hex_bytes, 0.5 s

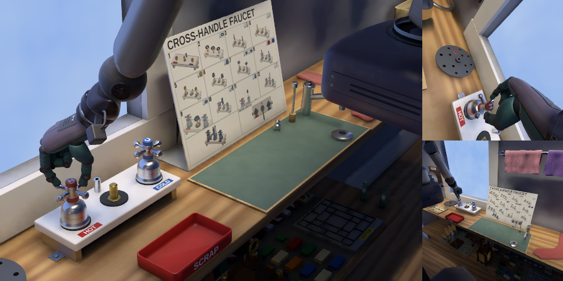R -245 591 966, 2 98 17, -100 1 5, 19, tips 15 23 124, 16 69 126, 7 43 69, -10 41 60, -22 40 54. Base. Camera 734, 1 47 88, 100 -1 0

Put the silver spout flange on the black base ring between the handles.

7F57F37D1800800800D637FD80C7FE7FB7F17FF7FA8048218017F782A8017EA820800800800
